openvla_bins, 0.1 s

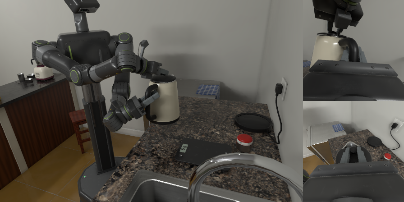R 53 -127 907, 70 10 71, 69 14 -71, 23. L 16 -27 844, 84 -54 2, 25 36 -90, 23. Camera 580, -6 -91 -40

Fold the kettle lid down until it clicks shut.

128 128 128 128 128 128 44 128 128 128 128 128 128 0
